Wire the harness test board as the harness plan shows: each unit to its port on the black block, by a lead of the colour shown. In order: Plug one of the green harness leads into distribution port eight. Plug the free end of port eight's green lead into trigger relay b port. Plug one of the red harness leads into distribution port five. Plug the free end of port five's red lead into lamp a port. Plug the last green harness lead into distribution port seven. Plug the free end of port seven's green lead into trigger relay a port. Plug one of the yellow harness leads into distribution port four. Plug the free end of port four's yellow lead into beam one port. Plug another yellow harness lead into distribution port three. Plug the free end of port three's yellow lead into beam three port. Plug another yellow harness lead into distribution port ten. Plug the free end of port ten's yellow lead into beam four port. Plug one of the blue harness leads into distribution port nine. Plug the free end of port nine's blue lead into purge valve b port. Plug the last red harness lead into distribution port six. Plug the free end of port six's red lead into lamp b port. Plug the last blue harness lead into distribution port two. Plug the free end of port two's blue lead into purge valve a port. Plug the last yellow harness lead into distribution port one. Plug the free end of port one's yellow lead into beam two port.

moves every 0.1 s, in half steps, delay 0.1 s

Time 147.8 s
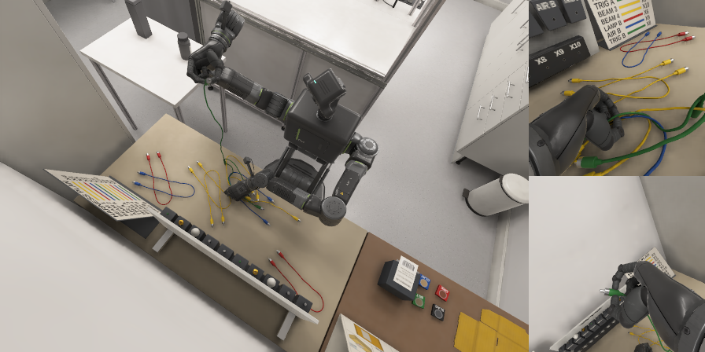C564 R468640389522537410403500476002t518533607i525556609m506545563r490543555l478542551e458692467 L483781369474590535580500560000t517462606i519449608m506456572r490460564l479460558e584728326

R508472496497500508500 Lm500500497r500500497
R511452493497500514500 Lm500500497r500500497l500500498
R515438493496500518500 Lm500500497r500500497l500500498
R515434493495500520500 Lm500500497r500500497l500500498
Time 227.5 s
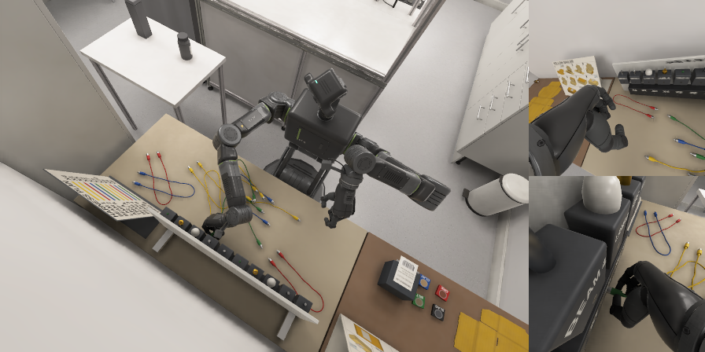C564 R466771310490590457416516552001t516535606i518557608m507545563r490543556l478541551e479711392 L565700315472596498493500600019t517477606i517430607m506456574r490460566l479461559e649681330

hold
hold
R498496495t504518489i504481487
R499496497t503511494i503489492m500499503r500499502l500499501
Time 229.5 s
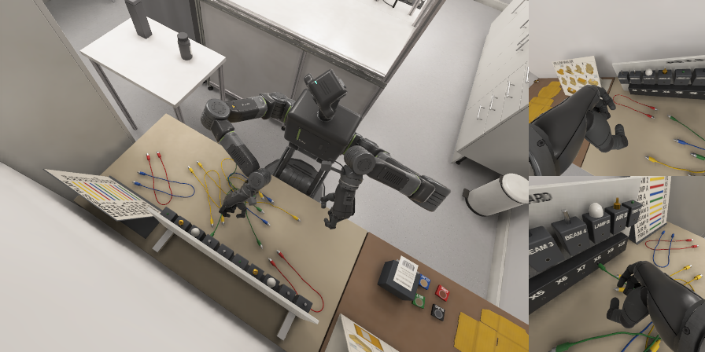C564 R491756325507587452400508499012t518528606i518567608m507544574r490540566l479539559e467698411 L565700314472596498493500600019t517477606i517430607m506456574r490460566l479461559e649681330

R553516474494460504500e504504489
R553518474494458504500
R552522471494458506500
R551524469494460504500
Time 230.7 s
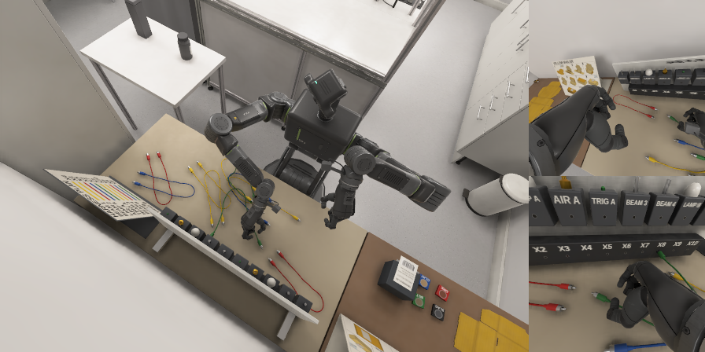C564 R512771311528585455415499447012t518528606i518567608m507544574r490540566l479539559e470707402 L565700314472596498493500600019t517477606i517430607m506456574r490460566l479461559e650681330

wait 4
R499496504
hold
hold
R499498502
hold
R500500500
R507512492501506498500
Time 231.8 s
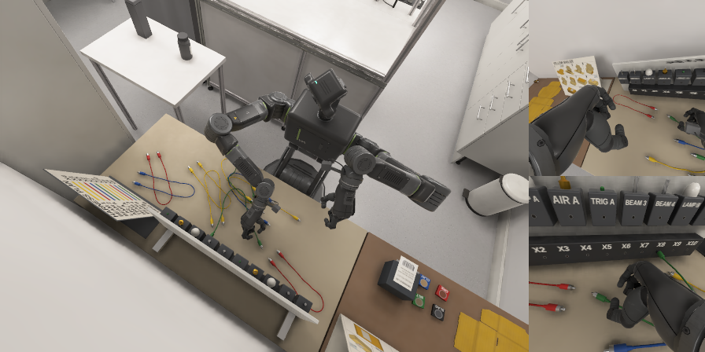C564 R512771311528585455415499447012t518528606i518567608m507544574r490540566l479539559e470707403 L565700314472596498493500600019t517477606i517430607m506456574r490460566l479461559e650681330

R517526481499512497500
R524536472499516497500
R523540470500516500500
R516538478500512500500
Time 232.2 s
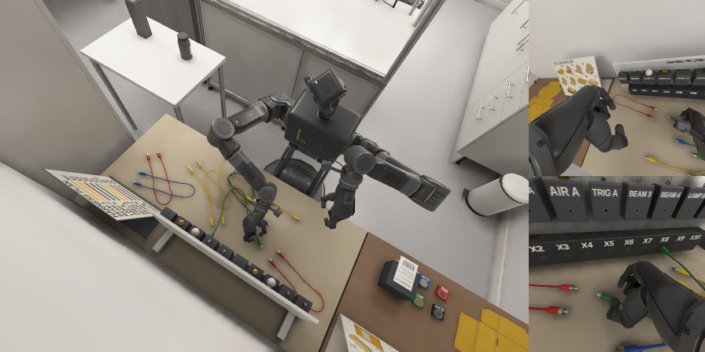C564 R515776307525585453412500453012t518528606i518567608m507544574r490540566l479539559e475712395 L565700314472596498493500600019t517477606i517430607m506456574r490460566l479461559e650681330

R508532488
R503520497
hold
hold
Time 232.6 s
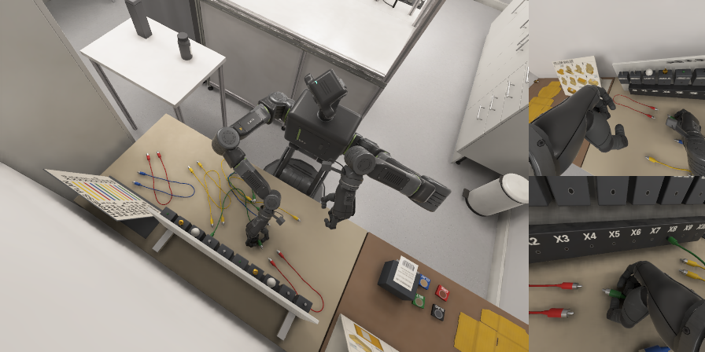C564 R517782304523585452410500457012t518528606i518567608m507544574r490540566l479539559e478715393 L565700314472596498493500600019t517477606i517430607m506456574r490460566l479461559e650681330

hold
hold
hold
hold
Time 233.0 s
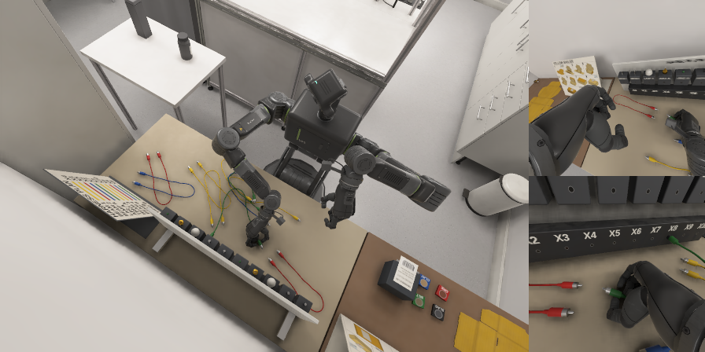C564 R517782304523585452410500457012t518528606i518567608m507544574r490540566l479539559e478715393 L565700314472596498493500600019t517477606i517430607m506456574r490460566l479461559e650681330

Rt500503500i500496500
Rt500505500i500495500
hold
Ri501495500
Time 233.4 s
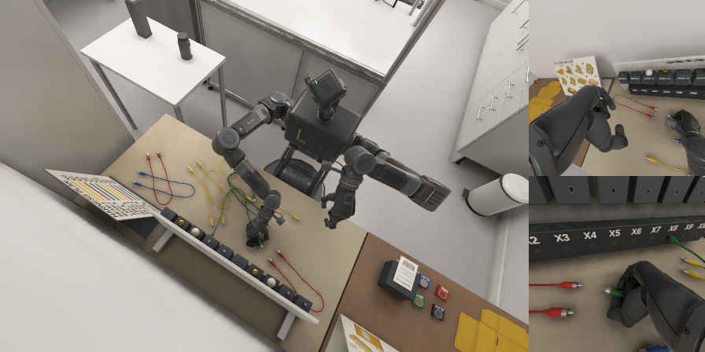C564 R517782304523585452410500457007t518531606i518563608m507544574r490540566l479539559e478715393 L565700314472596498493500600019t517477606i517430607m506456574r490460566l479461559e650681330

Ri501495500
Rt500501500i501495500
Rt500499499i500498499
Rt501509496i501491495m500500498r500500498l500500499
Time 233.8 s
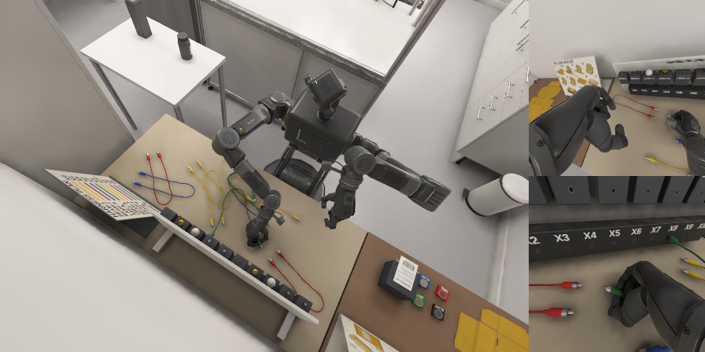C564 R517782304523585452410500457003t517532607i519559608m507544574r490540566l479539559e478715393 L565700314472596498493500600019t517477606i517430607m506456574r490460566l479461559e650681330

Rt502517491i503485490m500500497r500500497l500500497
Rt503520490i504482489m500500497
R499496502m500500497r500500497l501500497
R499490502m500500497r500500497
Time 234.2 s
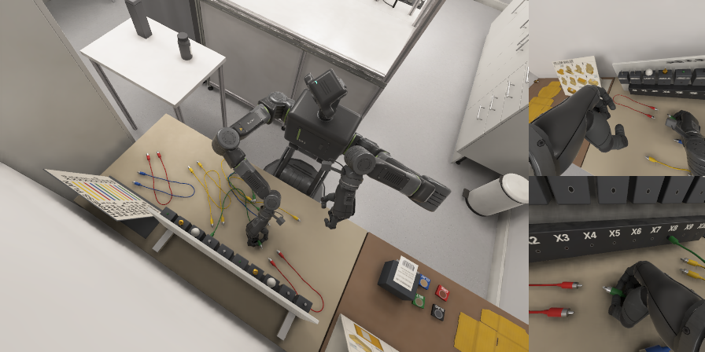C564 R517782304523585452410500457001t518535605i519557607m507544571r490540563l479539557e478715393 L565700314472596498493500600019t517477606i517430607m506456574r490460566l479461559e650681330

R499482502m500500497l501501498
R499472502t502518489m500500497r500500497l500500498e504478501
R499464502e503472503
R501462503m500500497r500501497l500500498e504478501
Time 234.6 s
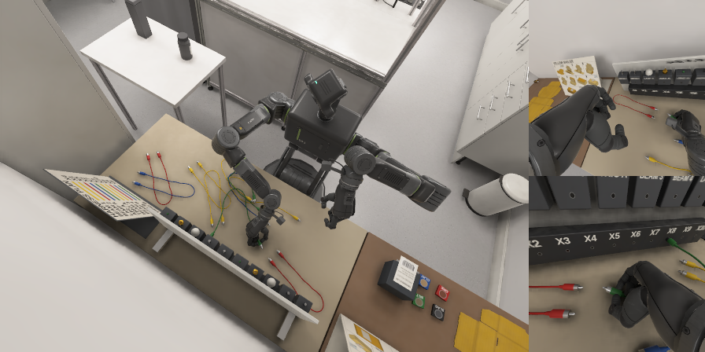C564 R517778304523585452410500457000t518535605i519557607m507544567r490540560l479540554e478711393 L565700314472596498493500600019t517477606i517430607m506456574r490460566l479461559e650681330

R501470503
R499480502m500500497l500501498
R499488502i504482488m500501498r499501499
hold
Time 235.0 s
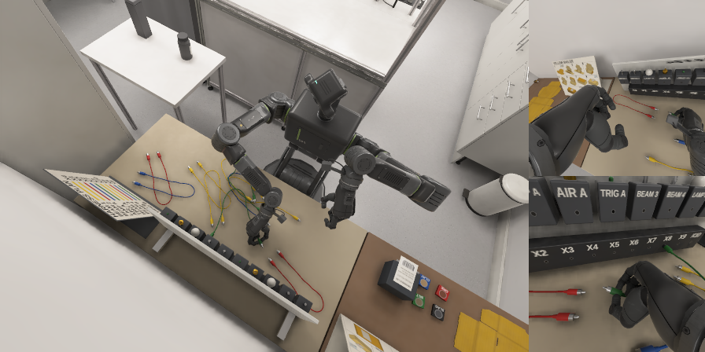C564 R517774304523585452410500457000t517535605i519557607m507544564r490541557l479540552e478710394 L565700314472596498493500600019t517477606i517430607m506456574r490460566l479461559e650681330

hold
Rr500501499l500501499
hold
hold
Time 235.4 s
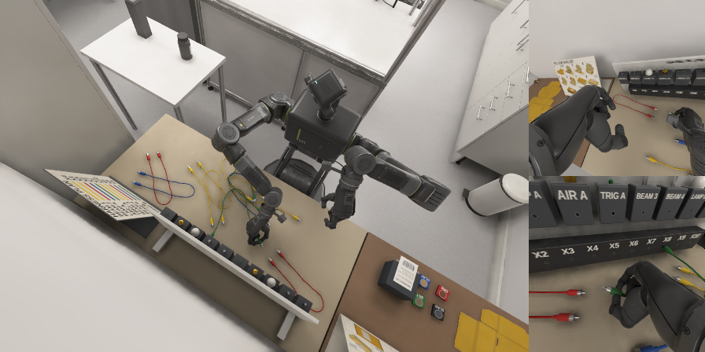C564 R517773304523585452410500457001t517535605i519557607m507545563r490542557l478541551e478709394 L565700314472596498493500600019t517477606i517430607m506456574r490460566l479461559e650681330

hold
hold
hold
hold
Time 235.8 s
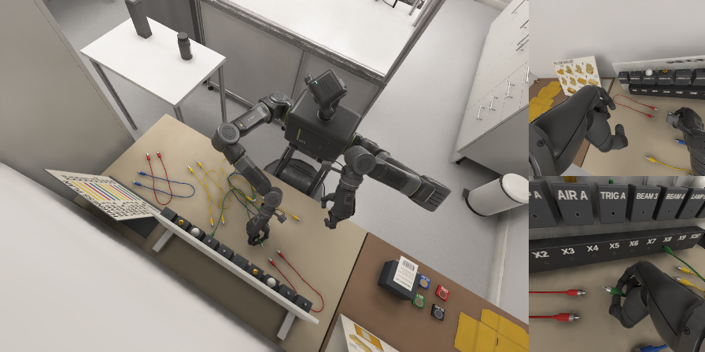C564 R517773304523585452410500457001t517535605i519557607m507545563r490542556l478542551e478709394 L565700314472596498493500600019t517477606i517430607m506456574r490460566l479461559e650681330

hold
hold
hold
hold
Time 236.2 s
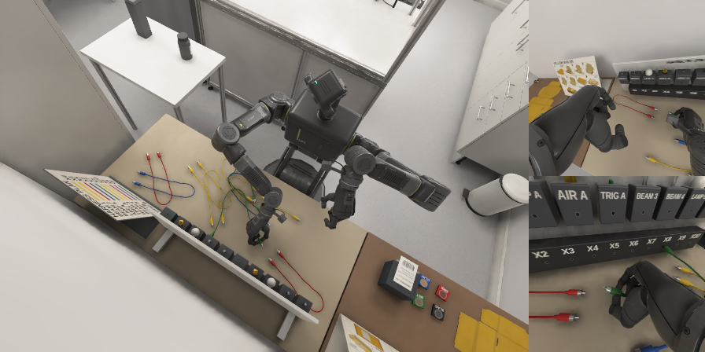C564 R517773304523585452410500457001t517535605i519557607m507545563r490542556l478542551e478709394 L565700314472596498493500600019t517477606i517430607m506456574r490460566l479461559e650681330

hold
hold
R482486521502510501500
R463474540503518499500
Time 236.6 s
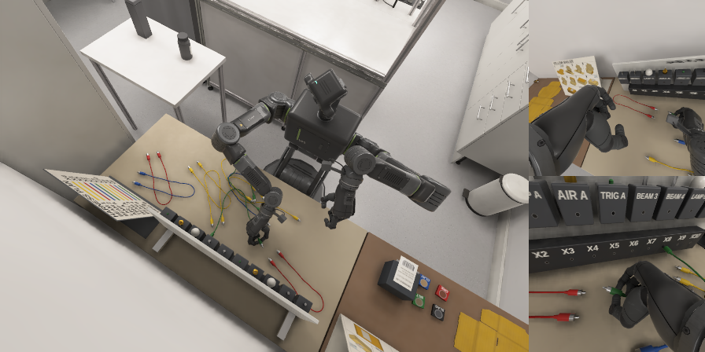C564 R517773304523585452410500457001t517535605i519557607m507545563r490542556l478542551e477709394 L565700314472596498493500600019t517477606i517430607m506456574r490460566l479461559e650681330

R442458563505528498500
R434452575505532498500
R428444581507536498500
R425446584507538498500e467462559
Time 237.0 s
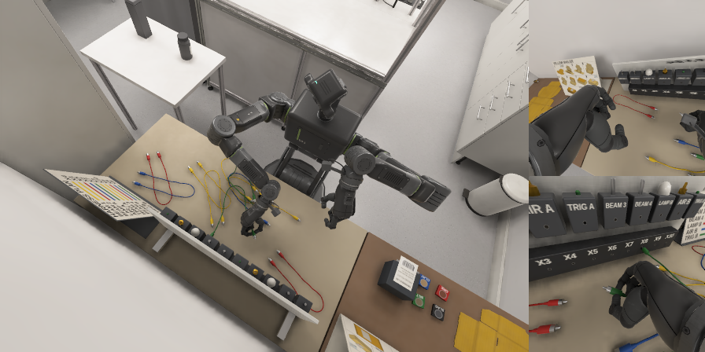C564 R506766316515586451404502474001t517535605i519557607m507545563r490542556l478542551e471703403 L565700315472596498494500600019t517477606i517430607m506456574r490460566l479461559e650681330

R421448581508538496500e468462561
R416450579508540496500
R409454572508540496500
R404458564508540496500
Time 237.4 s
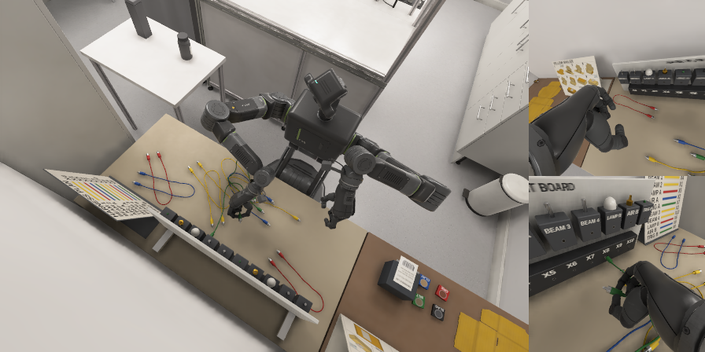C564 R490756330505588452400505499001t517535605i519557607m507545563r490542556l478542551e465697415 L565700315472596498493500600019t517477606i517430607m506456574r490460566l479461559e650681330

R396464555506540496500
R391470547506540496500
R388476542506538496500
R386478537506538496500e487496538
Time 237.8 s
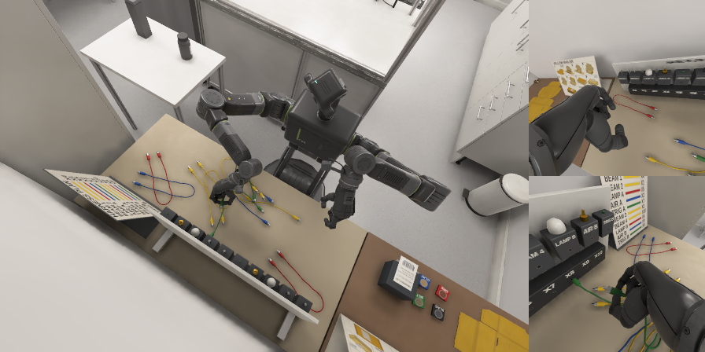C564 R470750340496589455403508524001t517535605i519557607m507545563r490542556l478542551e460697425 L565700315472596498493500600019t517477606i517430607m506456574r490460566l479461559e650681330

R384480530506538496500
R384480517504536495500
R398484488504530495500
R414488460503522497500
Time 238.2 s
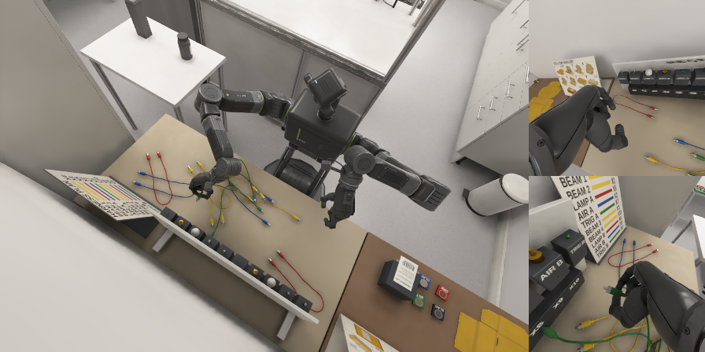C564 R448747345489591460412510547001t517535605i519557607m507545563r490542556l478542551e459697428 L564700315472596498493500600019t517477606i517430607m506456574r490460566l479461559e650681330

R442494446502512501500
R464496452
R483496469
R494496485
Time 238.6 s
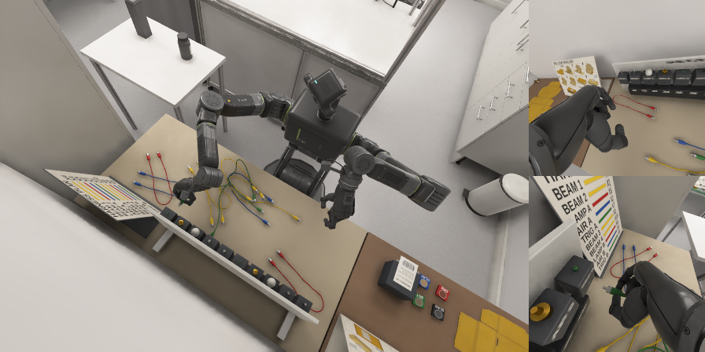C564 R437746336487592463416510554001t517535605i519557607m507545563r490542556l478542551e462698419 L564700314473596498493500600019t517477606i517430607m506456574r490460566l479461559e650681330

hold
hold
hold
hold
